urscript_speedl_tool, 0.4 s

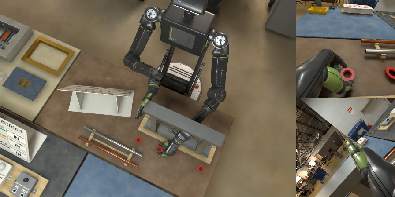R 37 1355 466, 47 0 -88, -88 0 -47, 30, tips 56 104 74, 27 144 97, 4 154 102, -17 145 97, -39 121 88. L 67 1690 328, -63 77 13, 19 -1 98, 23, tips 15 -19 124, 15 -71 126, 7 -43 70, -10 -40 62, -21 -39 56. Base. Camera 1710, 0 93 37, 100 0 0

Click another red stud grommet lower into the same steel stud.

speedl(in_tool([0.000, 0.000, 0.000, 0.00, 0.00, 0.00]), a=5) # right
rq_move(177) # right
set_thumb([0.000, 0.000, 0.000]) # right
set_index([0.000, 0.000, 0.000]) # right
set_middle([0.000, 0.000, 0.000]) # right
set_ring([0.000, 0.000, 0.000]) # right
set_little([0.000, 0.000, 0.000]) # right
speedl(in_tool([0.010, 0.001, -0.012, 0.00, 0.00, 0.00]), a=5) # left
rq_move(232) # left
set_thumb([-0.002, 0.016, 0.002]) # left
set_index([-0.001, -0.016, 0.003]) # left
set_middle([0.000, -0.003, -0.006]) # left
set_ring([0.000, -0.002, -0.004]) # left
set_little([-0.002, -0.002, -0.003]) # left
set_base([0.000, 0.000, 0.000])
